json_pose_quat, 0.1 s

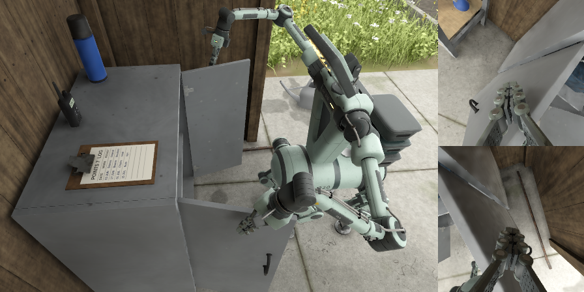R 569 -363 851, 29 2 -96, -45 -88 -16, 0. L 534 508 850, 50 -8 -86, 64 -64 43, 0. Camera 627 867 1586, -5 -68 -73, -100 8 -1
{"right": {"position": [0.569, -0.363, 0.851], "rotation": [0.048, -0.959, 0.243, -0.139], "gripper": 0.000}, "left": {"position": [0.534, 0.508, 0.850], "rotation": [0.145, 0.879, 0.399, 0.218], "gripper": 0.000}}

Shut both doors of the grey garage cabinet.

{"right": {"position": [0.566, -0.363, 0.848], "rotation": [0.042, -0.960, 0.242, -0.137]}, "left": {"position": [0.532, 0.507, 0.845], "rotation": [0.138, 0.883, 0.397, 0.210]}}
